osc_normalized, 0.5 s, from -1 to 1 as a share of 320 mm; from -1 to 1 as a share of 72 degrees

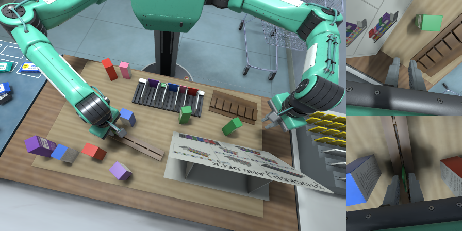R 679 -191 75, 0 0 -100, 92 -39 0, 18. L 655 396 196, 0 0 -100, -95 -30 0, 18. Base. Camera 876 19 728, -39 5 -92, -3 100 7

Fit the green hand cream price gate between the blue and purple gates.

[-0.001, -0.001, -0.004, 0.000, 0.002, 0.000, 0.92, 0.000, 0.000, 0.000, 0.000, 0.000, 0.000, 0.68, 0.000, 0.000, 0.000]
